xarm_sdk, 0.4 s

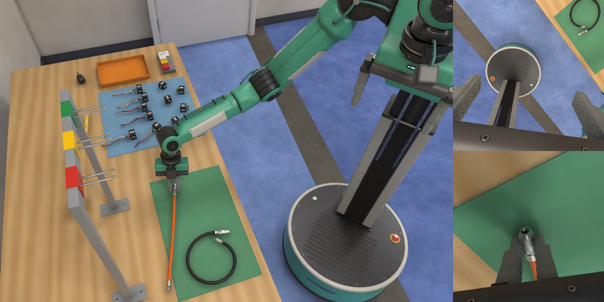R 499 -610 26, 21 15 -97, -58 81 0, 15. L 497 -72 696, 0 0 -100, 0 -100 0, 110. Camera 1018 -76 1126, -54 -33 -78, -53 84 1
right.set_servo_cartesian([498.6, -610.4, 25.6, 180.0, 14.7, -144.6])
right.set_gripper_position(112)
left.set_servo_cartesian([496.7, -71.7, 696.0, -179.9, 0.1, 0.1])
left.set_gripper_position(850)

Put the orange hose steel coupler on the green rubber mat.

right.set_servo_cartesian([499.0, -610.4, 15.3, 180.0, 14.6, -144.6])
right.set_gripper_position(0)
left.set_servo_cartesian([496.7, -71.7, 696.0, -180.0, 0.0, 0.1])
